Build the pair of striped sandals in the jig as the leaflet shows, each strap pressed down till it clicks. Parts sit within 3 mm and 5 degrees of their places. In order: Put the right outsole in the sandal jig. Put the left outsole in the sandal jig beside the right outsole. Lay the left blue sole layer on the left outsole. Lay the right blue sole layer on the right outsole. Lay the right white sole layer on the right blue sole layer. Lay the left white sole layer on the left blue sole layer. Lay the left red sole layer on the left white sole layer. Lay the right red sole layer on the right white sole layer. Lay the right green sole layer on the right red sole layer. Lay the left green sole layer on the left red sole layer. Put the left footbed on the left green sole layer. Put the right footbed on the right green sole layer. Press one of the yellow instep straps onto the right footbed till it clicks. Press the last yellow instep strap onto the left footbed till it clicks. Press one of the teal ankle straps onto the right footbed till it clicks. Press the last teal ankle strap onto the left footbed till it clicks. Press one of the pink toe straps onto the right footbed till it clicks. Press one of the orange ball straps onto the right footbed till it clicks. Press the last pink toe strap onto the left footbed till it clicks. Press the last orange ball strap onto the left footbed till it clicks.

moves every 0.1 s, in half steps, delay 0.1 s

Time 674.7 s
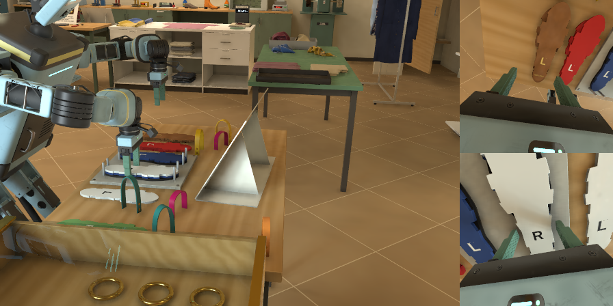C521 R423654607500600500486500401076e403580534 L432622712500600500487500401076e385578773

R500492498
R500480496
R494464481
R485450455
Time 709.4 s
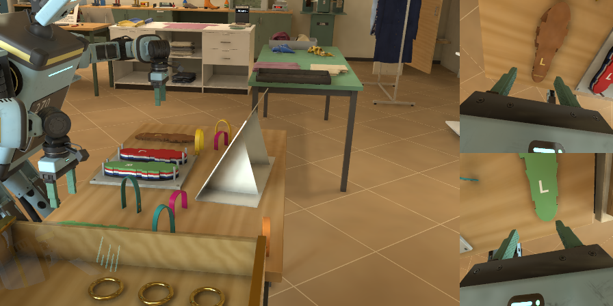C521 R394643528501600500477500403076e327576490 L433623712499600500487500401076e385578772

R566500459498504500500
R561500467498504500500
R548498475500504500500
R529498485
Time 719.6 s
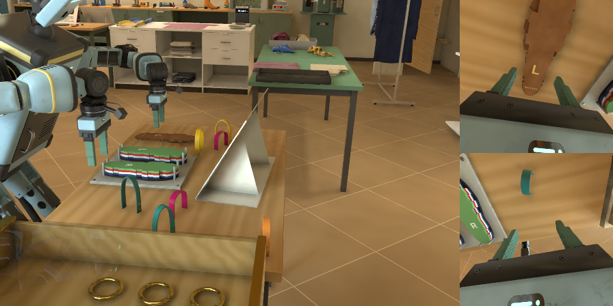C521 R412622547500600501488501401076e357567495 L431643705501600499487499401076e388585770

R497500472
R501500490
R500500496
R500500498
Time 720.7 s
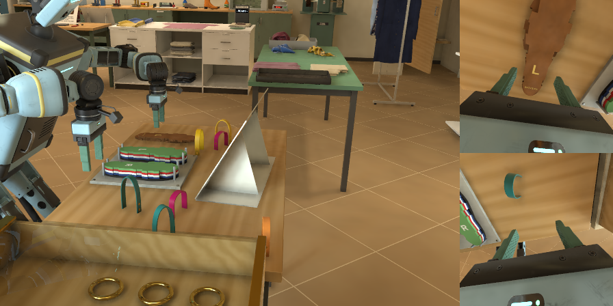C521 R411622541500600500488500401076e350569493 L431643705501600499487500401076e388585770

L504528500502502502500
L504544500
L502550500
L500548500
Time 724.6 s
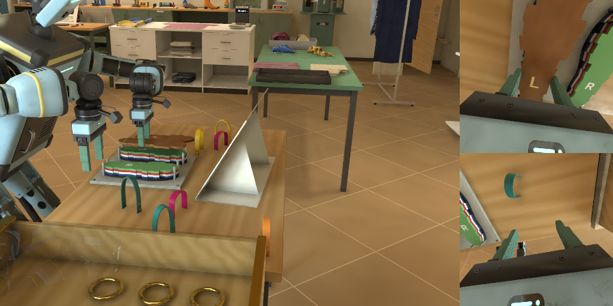C521 R411622541500600500488500401076e350569493 L427641642501600500488500401058e425594719

L500504504
L502510504
L502518502
L500524500
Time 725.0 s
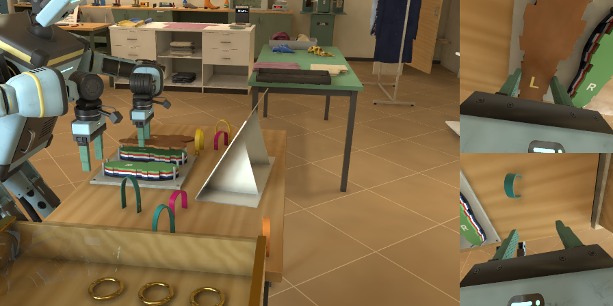C521 R411622541500600500488500401076e350569493 L427642643501600500487500401058e424594720

L498526500
L500522500
L500514500500500502500
L500508500
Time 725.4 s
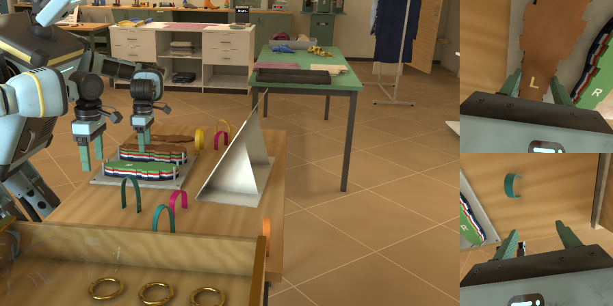C521 R411622541500600500488500401076e350569493 L427647643501600500487500401058e424597720

hold
hold
L500500500500500500500
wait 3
L500500500500500500518
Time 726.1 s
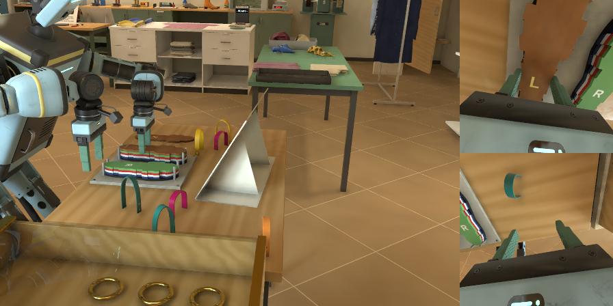C521 R411622541500600500488500401076e350569493 L427648643500600501487501401058e424597720

hold
hold
hold
L500496500
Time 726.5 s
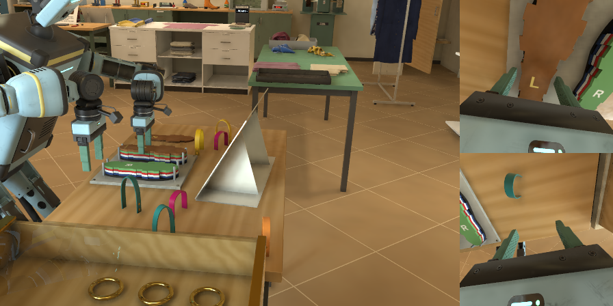C521 R411622541500600500488500401076e350569493 L427648643500600501487501401076e424597720

L500488502
L500476514
L500458538
L501454566
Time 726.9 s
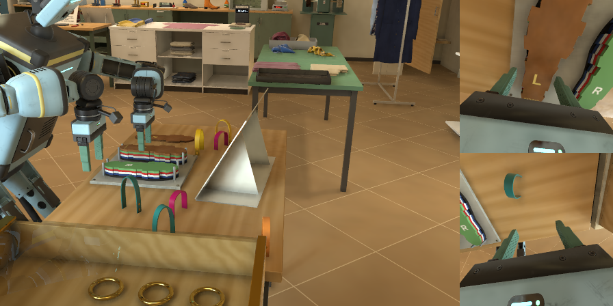C521 R411622541500600500488500401076e350569493 L427644645500600501487501401076e424596721

L503472598
L503490620500502500500
L502498633e431480622
L500500633e418476620
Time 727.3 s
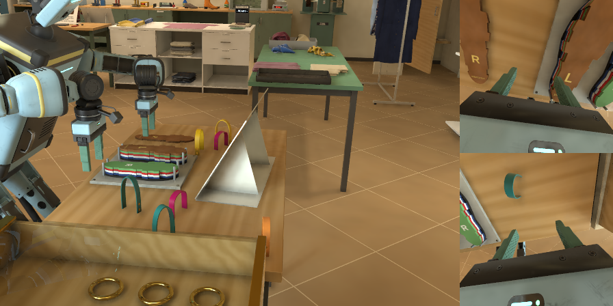C521 R411622541500600500488500401076e350569493 L428638668500600500486500401076e416592740

L501500635500500500500e407474609
L501502625e407476591
L502500610e415476572
L501504586
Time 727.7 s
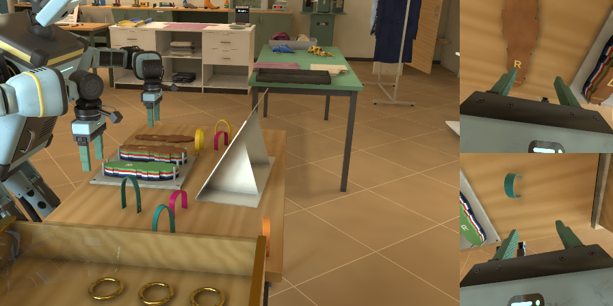C521 R411622541500600500488500401076e350569493 L428639696500600499486499401076e397586764

L502510552
L501514524
L501520508
L500520500
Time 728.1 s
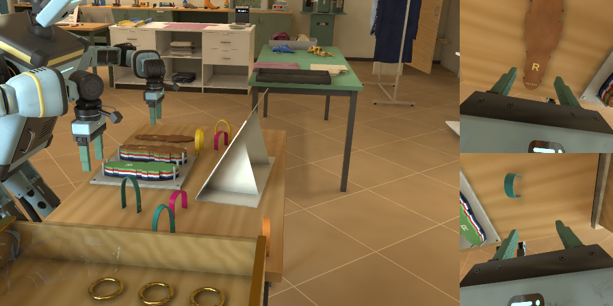C521 R411622541500600500488500401076e350569493 L428641706500600499486499401076e387584771

L500514498500502500500
L500506500
hold
hold
hold
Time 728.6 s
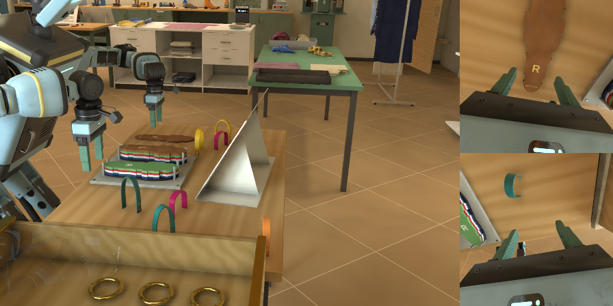C521 R411622541500600500488500401076e350569493 L428643706500600500486499401076e387585771

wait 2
L502506498500498498500
L504516498
L504532500502500500500
L504548500
L502556500
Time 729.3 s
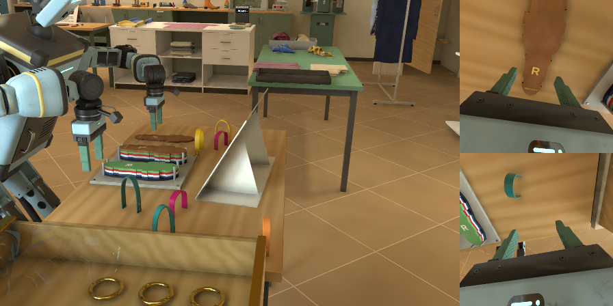C521 R411622541500600500488500401076e350569493 L429647705500600500486500401076e387586771

L498554500
L500538500
L500520500
L500508500
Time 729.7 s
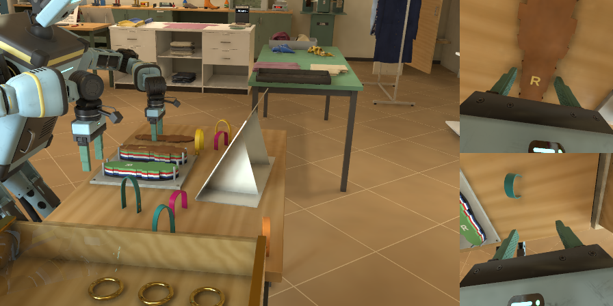C521 R411622541500600500488500401076e350569493 L429658705500600500486500401076e388590770

L500502500
L500500500
L500500500500500500469
hold
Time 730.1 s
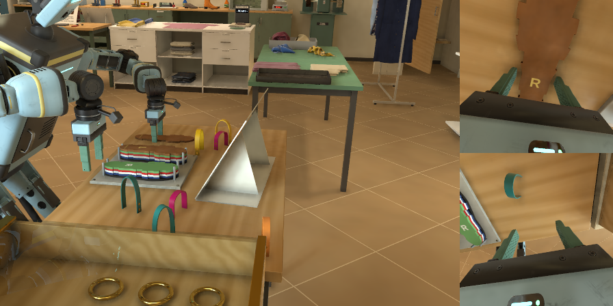C521 R411622541500600500488500401076e350569493 L429659705500600500486500401076e388591770

hold
hold
hold
hold
L500490500
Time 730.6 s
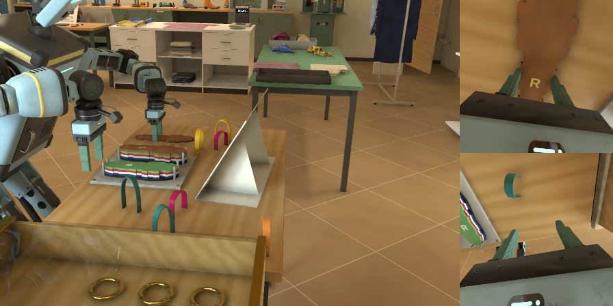C521 R411622541500600500488500401076e350569493 L429659705500600500486500401059e388591770

L498474496
L490446479
L481424456e523478491
L468426425500500500500
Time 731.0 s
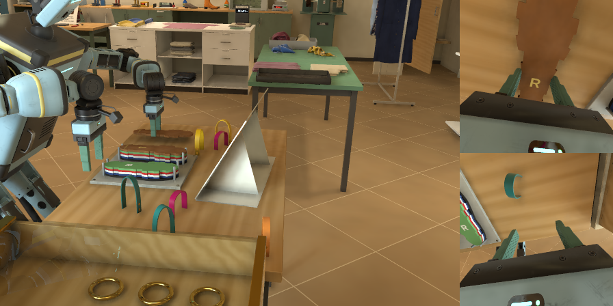C521 R411622541500600500488500401076e350569493 L427651702501600500486500401059e388589769

L455442398
L451468385
L457488380498500502500
L466498375e587526392
